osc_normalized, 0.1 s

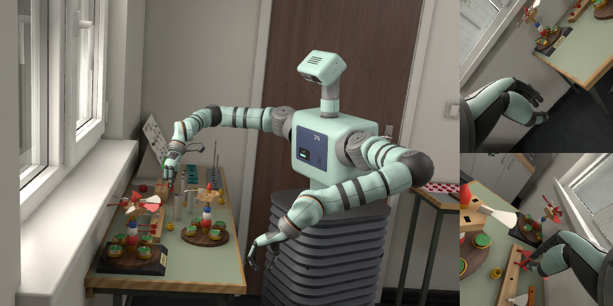R 567 -163 172, 3 2 -100, 73 68 4, 0, tips 12 31 104, 16 43 105, 5 37 54. L 499 376 113, 0 0 -100, -91 43 0, 19, tips 13 -24 105, 20 -55 105, 5 -55 105. Base. Camera 1144 1347 689, -46 -86 -23, -89 45 9

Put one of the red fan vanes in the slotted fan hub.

[-0.072, 0.043, 0.080, -0.001, 0.000, -0.120, 1.00, 0.000, 0.000, 0.000, 0.000, 0.000, 0.000, 0.000, 0.000, 0.000, 0.000, 0.000, 0.000, 0.000, 0.000, 0.000, 0.53, 0.000, 0.000, 0.000, 0.000, 0.000, 0.000, 0.000, 0.000, 0.000, 0.000, 0.000, 0.000]
